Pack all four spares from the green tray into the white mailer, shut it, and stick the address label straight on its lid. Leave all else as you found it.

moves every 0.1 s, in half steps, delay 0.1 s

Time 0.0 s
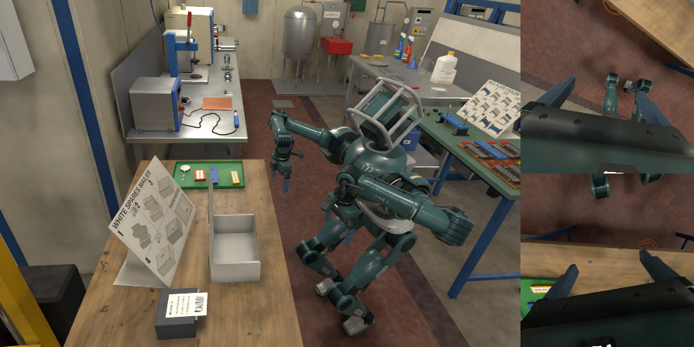C533 R528698539499600500539500408110e527655613 L571683451499600499461500592110e636640413

hold
B503498503
B510492510
B519484521
B528477530
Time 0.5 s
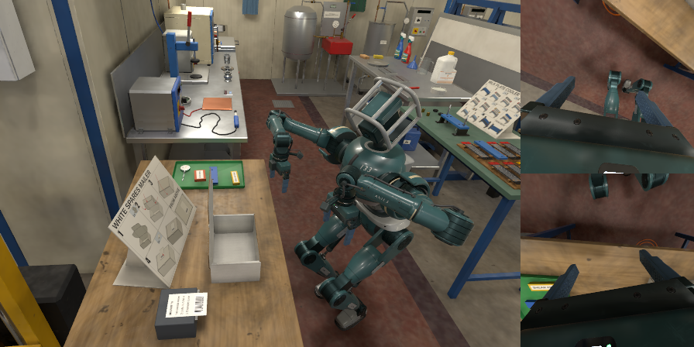C533 R525698538499600500541500409110e524655613 L570683450499600499459500591110e635640413

B535472537
B538469540
B539469541
B536471538
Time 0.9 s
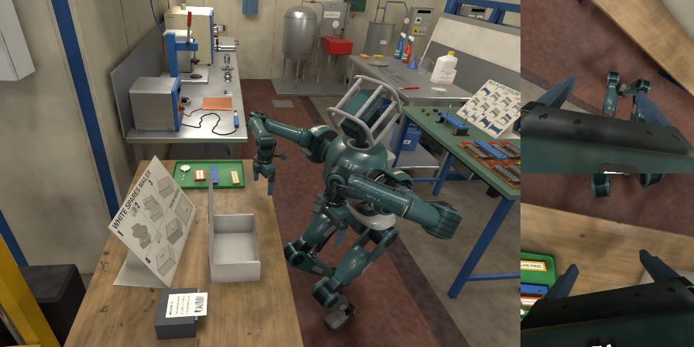C533 R507698531499600500551500414110e500655606 L562683449499600499450500586110e631640419

B531476533
B523482526
B514489516
B505495506
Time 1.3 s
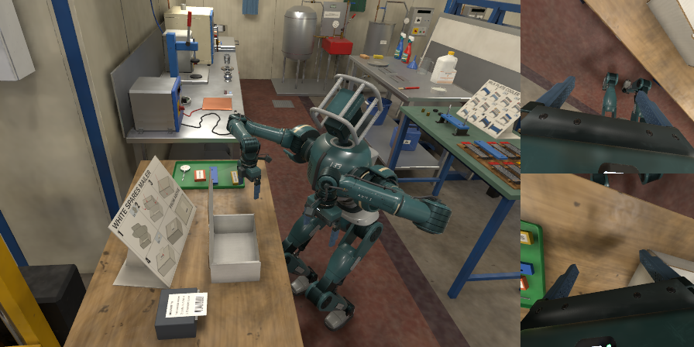C533 R493698524500600500559500419110e478655596 L555683447500600499442500581110e627640423

hold
hold
hold
hold
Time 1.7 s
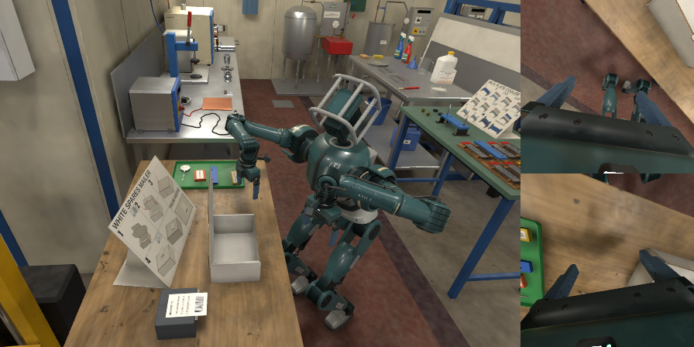C533 R493698523499600500559500419110e476655596 L555683447500600499442500581110e626640424

hold
E488502
E461506
E429511
E406514
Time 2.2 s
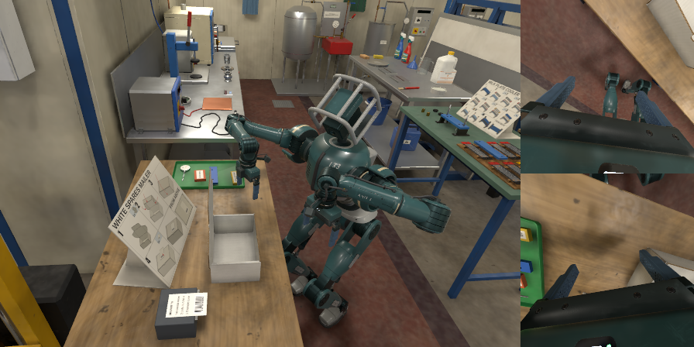C533 R493698524499600500559500419110e475655596 L555683447500600499442500581110e626640424

E403514
E423511
hold
hold
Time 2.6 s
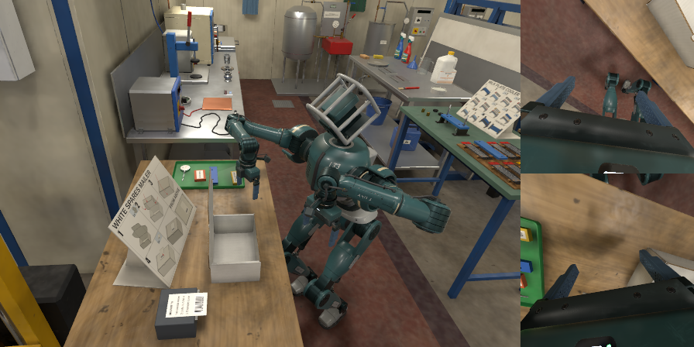C533 R493698524499600500559500419110e475655596 L555683447500600499442500581110e626640424

hold
hold
hold
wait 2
R493504525500522500460
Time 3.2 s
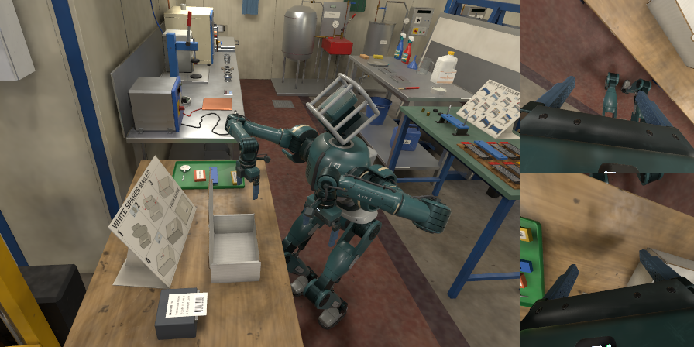C533 R493698524499600500559500419110e475655596 L555683447500600499442500581110e626640424

R486510552500546500460
R480514577500568500460
R475516588500580500460
R473518596501586498462
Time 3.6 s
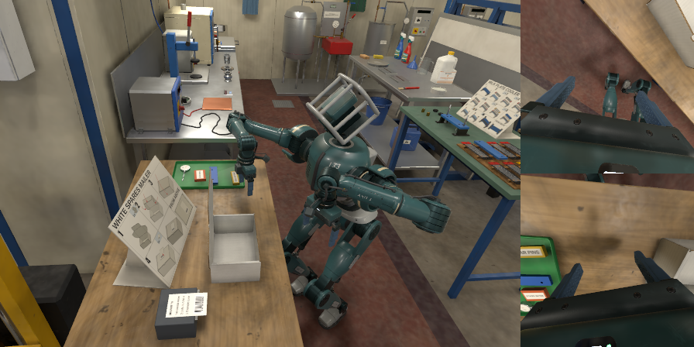C533 R490700533499600500533500405089e477657606 L555683447499600499442500581110e626640424

R473520596501588498500
R475520597501590498500
R475518597502588501500
R473518596502588501500
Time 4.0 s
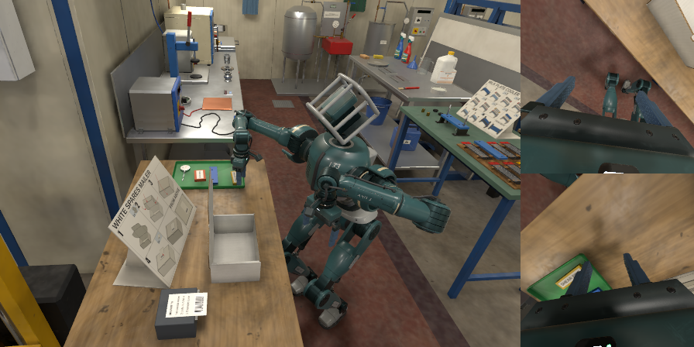C533 R485704554500600499469499405053e485663628 L555683447499600499442500581110e626640424

R473518596502588501500
R473518596501586498500
R474518592501584498500
R478516577500570500500
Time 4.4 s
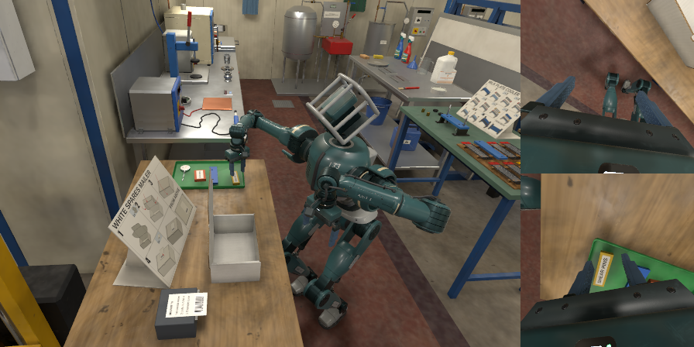C533 R479708575500600500418500443051e499669645 L555683447499600499442500581110e626640424

R483512556502550501500
R490504529502526501500
hold
R500500500
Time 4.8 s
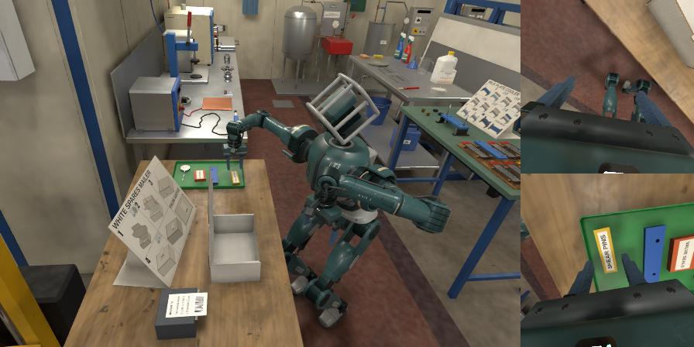C533 R475710587500600500402500479051e509672653 L555683447500600499442500581110e626640424

hold
R500500500500500500500
hold
R500512500
R501536502e509510504
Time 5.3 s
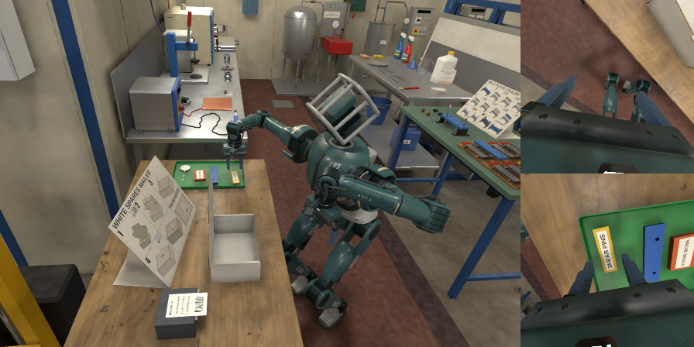C533 R475710587500600500402500479051e508672653 L555683447500600499442500581110e626640424

R501554504
R501558504500502500500
R501548502
R502536501
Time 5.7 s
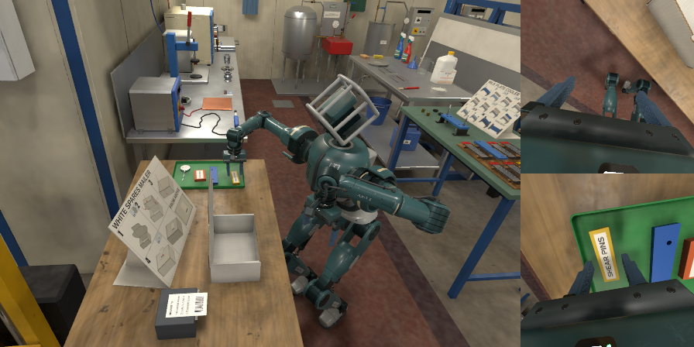C533 R475721588500600500402500480051e510673654 L555683447499600499442500581110e626641424

R500522500
R500510500
hold
hold
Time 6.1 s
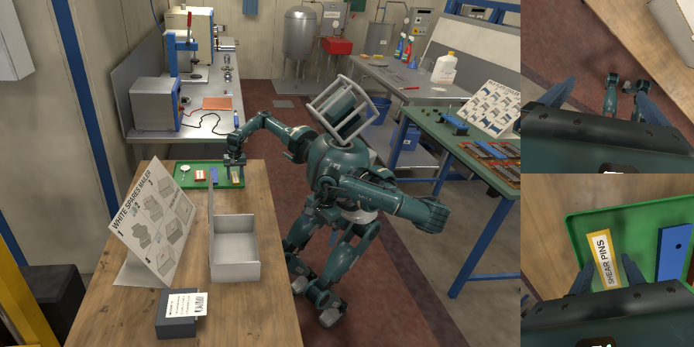C533 R475725588500600500402500480051e511673654 L555683447500600499442500581110e626641424

R500500500500500500480
hold
hold
hold
hold
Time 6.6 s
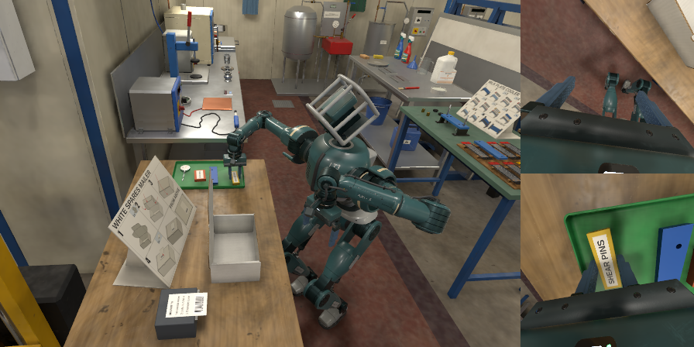C533 R475725588500600500402500480033e511673654 L555683447500600499442500581110e626641424

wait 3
R500484500
R500466500
R498444499
R498432499
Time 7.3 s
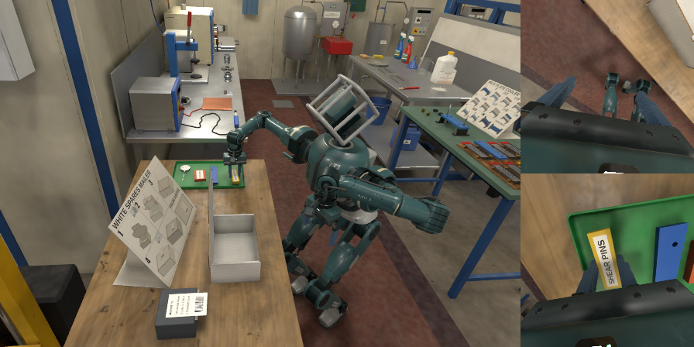C533 R475722588500600500402500480033e511673654 L555683447500600499442500581110e626641424

R500436500
R500450500
R500472500
hold
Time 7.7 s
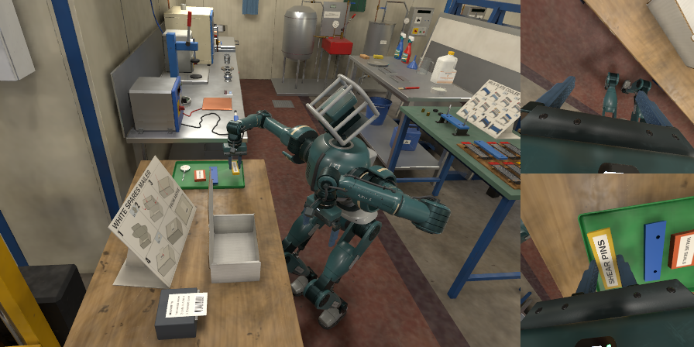C533 R475708588500600500402500480033e509672653 L555683447500600499442500581110e626641424

hold
hold
R505492466500488500500
R512484429500474500500
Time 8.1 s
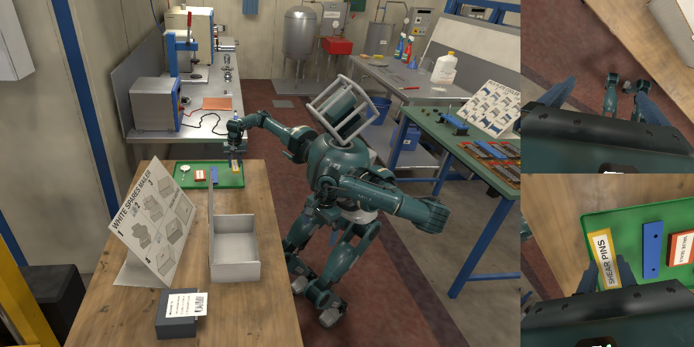C533 R476708588500600500402500480033e509672653 L555683447500600499442500581110e626641424

R519476397500462500500
R521474379500456500500
R521472371500452500500
R522472369500452500500e419470382
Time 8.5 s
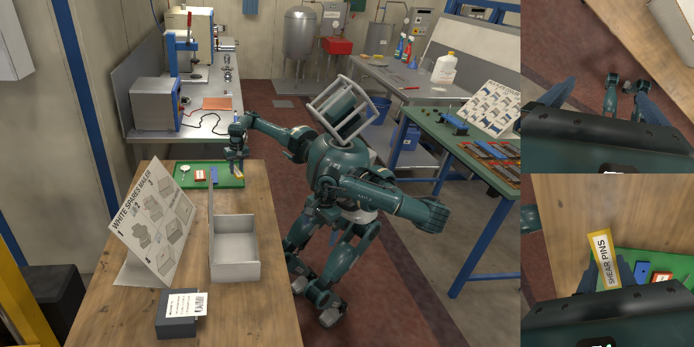C533 R479703565500600500412500452033e493668639 L555683447500600499442500581110e626641424

R518474368498452499500e434464373
R514476367498452499500
R510482366498452499500
R506486365499452502500
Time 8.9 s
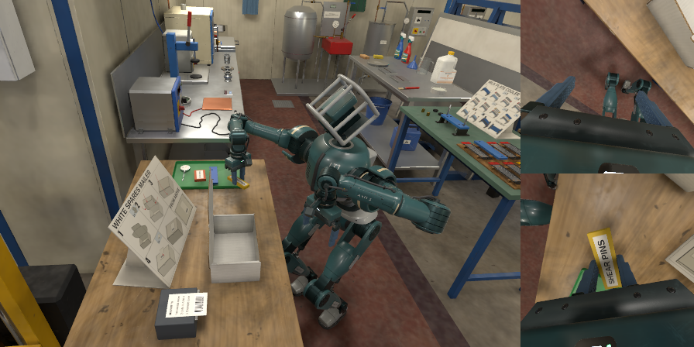C533 R483697536500600500434501425033e478661612 L555683447500600499442500581110e626641424

R501490364499450502500
R497494363498450501500
R492500364498452499500
R488504365498452501500e522488376
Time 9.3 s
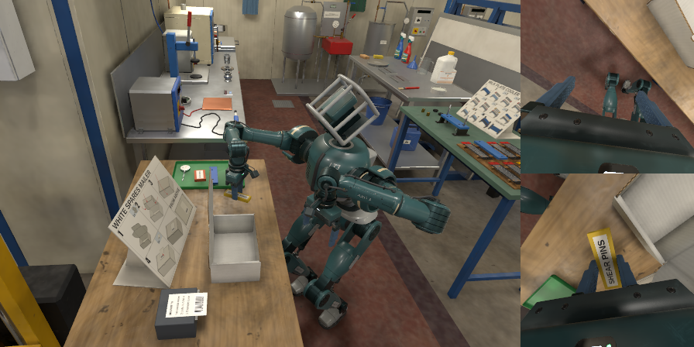C533 R484695507500600501465501406033e475659583 L555683447500600499442500581110e626641424

R486506364498450501500e535490375
R483508367498452501500
R486530389498460501500
R488554418498470501500
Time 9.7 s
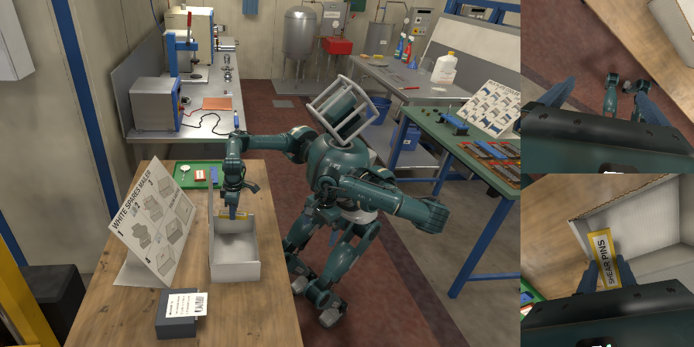C533 R482697479501600501500501400033e482657556 L555683447500600499442500581110e626641424

R491576456499484502500
R494588484499494502500
R494588498
R498580501
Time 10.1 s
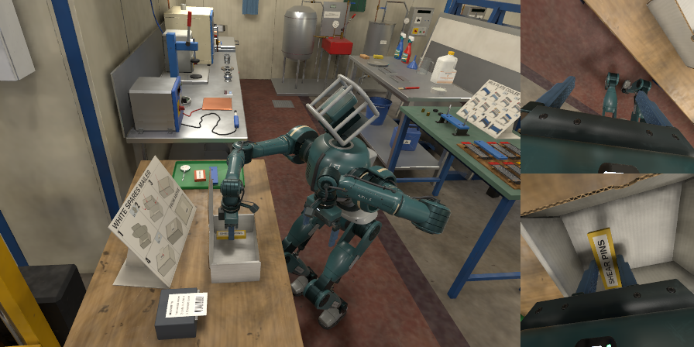C533 R481713471500600501510501401033e487664545 L555683447500600499442500581110e626641424

R498562501
R499542502498500499513
R499520502
hold
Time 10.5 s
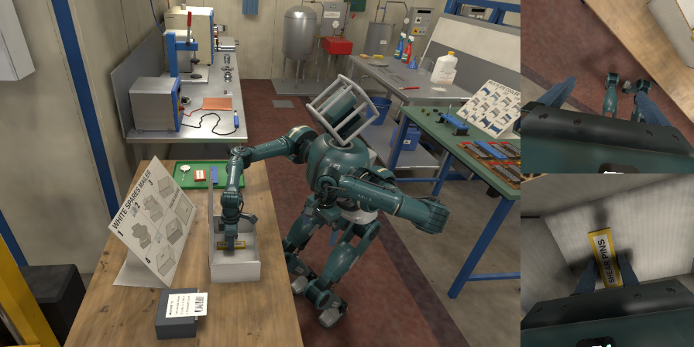C533 R481725471500600500510500401046e485672546 L555683447500600499442500581110e626641424

R500502500
hold
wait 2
R500466500
R500430500
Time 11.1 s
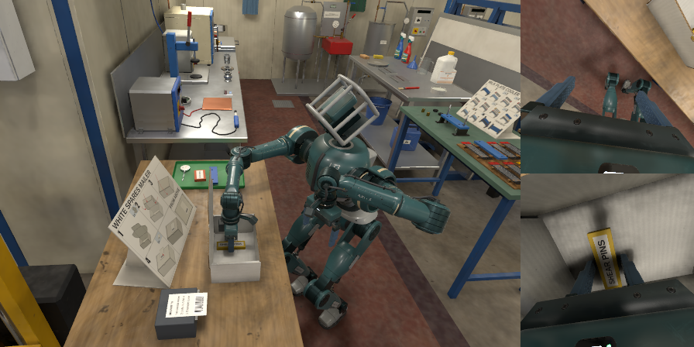C533 R481726471500600500510500401046e485672546 L555683447500600499442500581110e626641424

R499396502
R501384513502504501525
R500392546503516503500
R503414583503526503500
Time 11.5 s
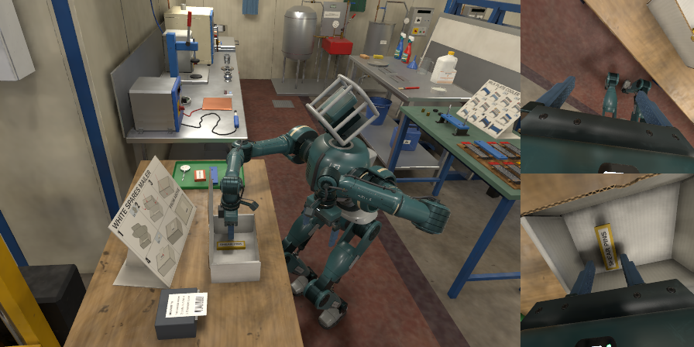C533 R481706472500600500509500400047e486662546 L555683447500600499442500581110e626641424

R500434610503534505500e463452600
R499450622505538505500e469452610
R489466627505542503500e478456616
R474482630507544504500e486468618
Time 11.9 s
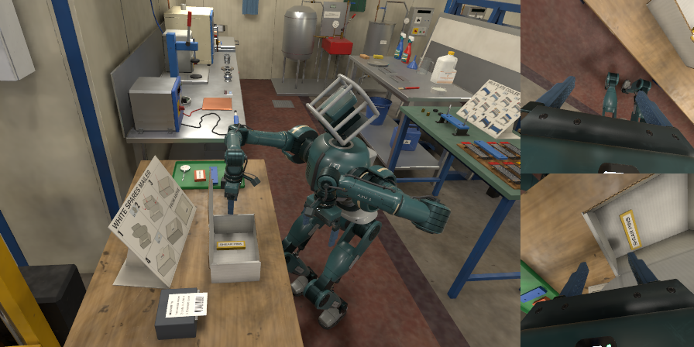C533 R481690496496600503483502401071e478650571 L555683447499600499442500581110e626641424

R458500628507544504500e489490611
R447518623507544504500e492510608
R437530616505544505500e497520598
R434532611505544505500e502524594
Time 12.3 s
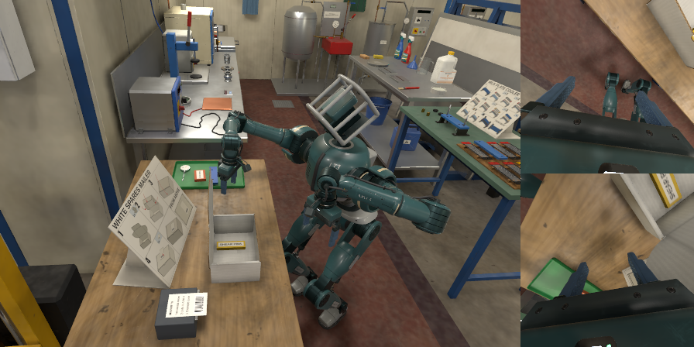C533 R473690519494600508456504410071e477649589 L555683447500600499442500581110e626641424

R432534608507544506500e508524587
R432536608507542506500
R432534608506542508500
R432534610506542508500
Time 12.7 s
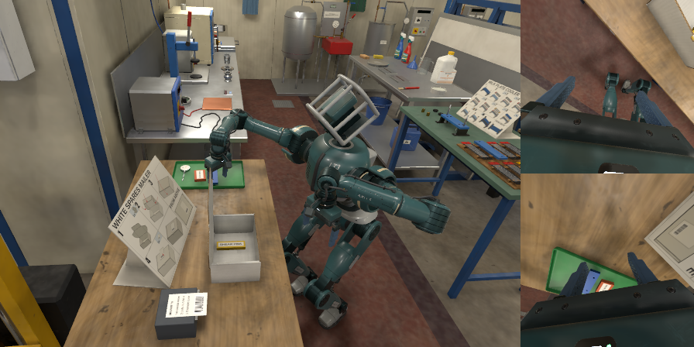C533 R458697543493599513430504429071e478654608 L555683447499600499442500581110e626641424

R432534608505542505500
R432534608505542505500
R433534606504542507500
R436532603506540508500
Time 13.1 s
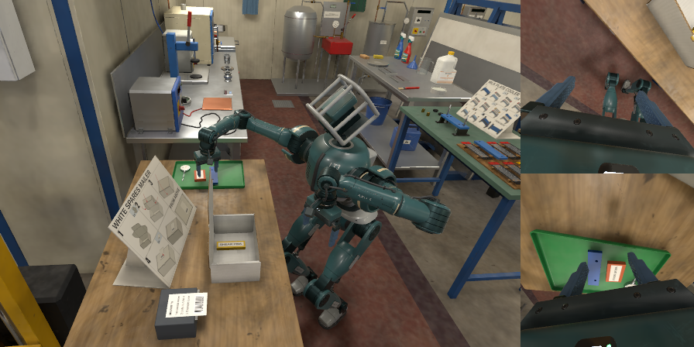C533 R442705569494598520409503458071e483662624 L555683447499600499442500581110e626641424

R447526585505534505500e512508524
R461520562503524505500
R479510534501512504500
R493504511502504501500
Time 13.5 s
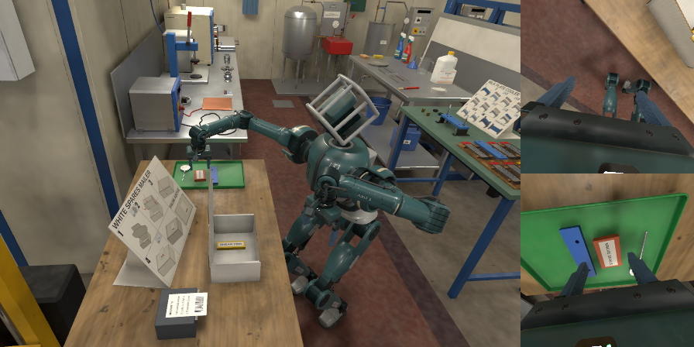C533 R433710585495597523402500478071e485663628 L555683447499600499442500581110e626641424

hold
hold
hold
hold
R499524504
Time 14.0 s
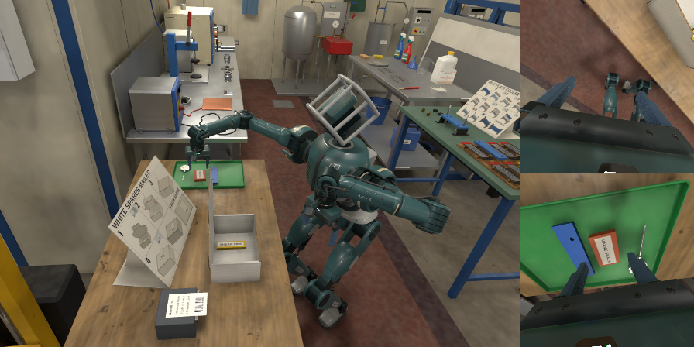C533 R432710586496597524402500480071e485663628 L555683447500600499442500581110e626641424

R498546508
R499558512
R499554510
R499542510
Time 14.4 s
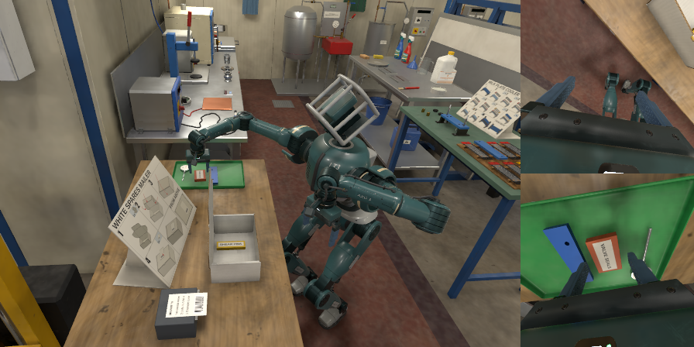C533 R431720588496597524402501480071e486666629 L555683447500600499442500581110e626641424

R498528506
R499514504
hold
R500500500
